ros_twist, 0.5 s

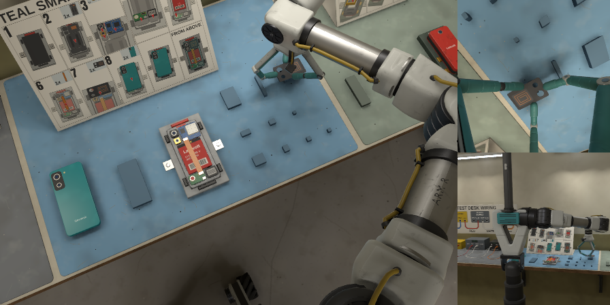R 584 -440 10, 0 1 -100, 87 48 1, 41, tips 0 -27 167, 23 13 167, -24 14 167. Base. Camera 115 -80 993, 33 -14 -93, -42 -91 -1

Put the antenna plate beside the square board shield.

twist: {linear: {x: -0.027, y: 0.202, z: 0.005}, angular: {x: 0.00, y: 0.00, z: 0.00}}
gripper: {position: 0.026}
thumb: {thumb_x: 0.000, thumb_y: 0.000, thumb_z: 0.000}
index: {index_x: 0.000, index_y: 0.000, index_z: 0.000}
middle: {middle_x: 0.000, middle_y: 0.000, middle_z: 0.000}
cmd_vel: {linear: {x: 0.000, y: 0.000}, angular: {z: 0.000}}
